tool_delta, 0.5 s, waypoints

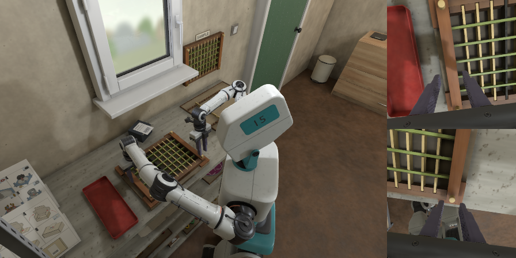R 77 1030 882, 12 99 -12, 71 0 71, 35. L -275 1028 697, 0 100 0, 71 0 71, 50. Base. Camera 1147, 2 69 72, 100 -2 0

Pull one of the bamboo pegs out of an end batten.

R503501511500500501500 L499500509 B500500500
